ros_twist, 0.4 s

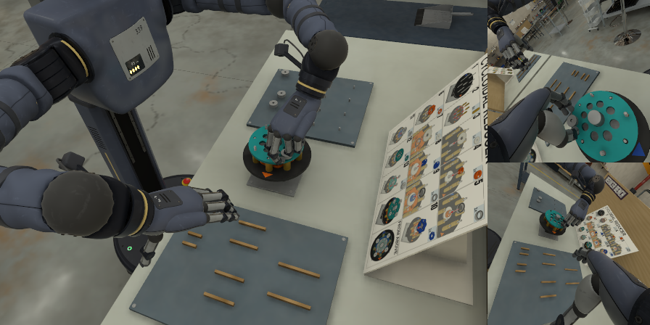R 539 -360 192, 0 0 -100, 34 94 0, 96, tips 15 -26 115, 21 119 115, 4 121 117, -12 121 113, -28 117 92. L 564 -60 120, 0 0 -100, 25 97 0, 31, tips 15 -24 124, 24 -70 125, 6 -70 125, -10 -41 64, -21 -39 58. Base. Camera 830 -571 707, -41 55 -73, 85 51 -9

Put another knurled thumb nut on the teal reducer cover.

right_twist: {linear: {x: 0.000, y: 0.000, z: 0.000}, angular: {x: 0.00, y: 0.00, z: 0.00}}
right_gripper: {position: 0.096}
right_thumb: {thumb_x: 0.000, thumb_y: 0.000, thumb_z: 0.000}
right_index: {index_x: 0.000, index_y: 0.000, index_z: 0.000}
right_middle: {middle_x: 0.000, middle_y: 0.000, middle_z: 0.000}
right_ring: {ring_x: 0.000, ring_y: 0.000, ring_z: 0.000}
right_little: {little_x: 0.000, little_y: 0.000, little_z: 0.000}
left_twist: {linear: {x: -0.051, y: 0.103, z: 0.088}, angular: {x: 0.01, y: 0.00, z: 0.28}}
left_gripper: {position: 0.031}
left_thumb: {thumb_x: 0.000, thumb_y: 0.000, thumb_z: 0.000}
left_index: {index_x: 0.000, index_y: 0.000, index_z: 0.000}
left_middle: {middle_x: 0.000, middle_y: 0.000, middle_z: 0.000}
left_ring: {ring_x: 0.000, ring_y: 0.004, ring_z: 0.007}
left_little: {little_x: 0.000, little_y: 0.000, little_z: 0.000}
cmd_vel: {linear: {x: 0.000, y: 0.000}, angular: {z: 0.000}}
